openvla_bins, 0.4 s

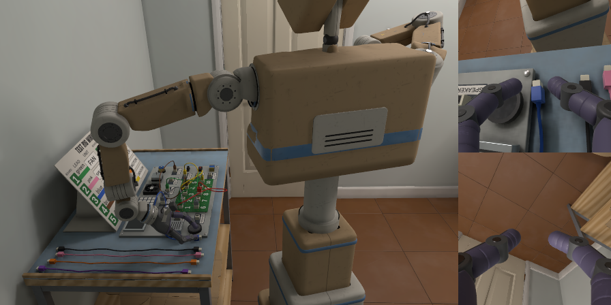R 462 -105 1374, -3 81 58, -89 24 -38, 26, tips 0 -21 146, 0 21 147. L -114 253 1139, 78 41 46, 7 68 -73, 24, tips 0 20 146, 0 -20 147. Base. Camera 772, -5 -89 -45

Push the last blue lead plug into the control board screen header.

128 128 128 128 128 128 52 128 128 128 128 128 128 128 133 129 127 128 129 17 128 125 127 128 132 126 128 128 128
